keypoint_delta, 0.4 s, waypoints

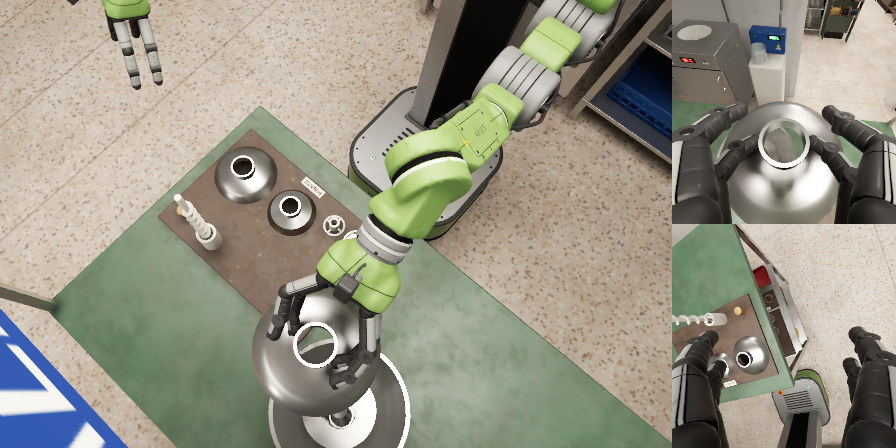R -352 779 569, -12 93 -35, -46 26 85, 126, tips 18 -74 147, 18 74 147, -18 74 147, -18 -74 147. L -24 636 50, -49 55 -68, -81 0 59, 74, tips 19 46 147, 18 -45 147, -18 -32 147, -18 33 147. Base. Camera 1033, 1 95 31, 100 -1 0

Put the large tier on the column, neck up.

R501500500i500500500m500500500 L526508428502499490516499494t500499500i500500500m500514497r500486497 B500500500
